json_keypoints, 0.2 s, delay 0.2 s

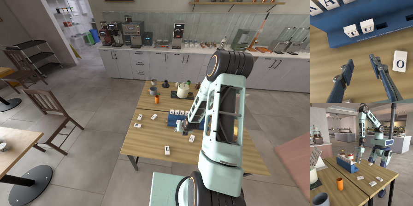R 452 1 66, 36 6 -93, 0 -100 -6, 47. Base. Camera 1 145 821, 70 9 -71, 13 -99 0
{"arm": {"points": [409.4, -6.0, 178.0, 452.0, 34.9, 68.3, 452.3, -32.0, 64.0]}, "base": [0.0, 0.0, 0.000]}

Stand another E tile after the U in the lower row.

{"arm": {"points": [406.1, 16.5, 176.0, 412.3, 57.7, 58.6, 414.0, -9.1, 54.4]}, "base": [0.0, -0.2, 0.000]}
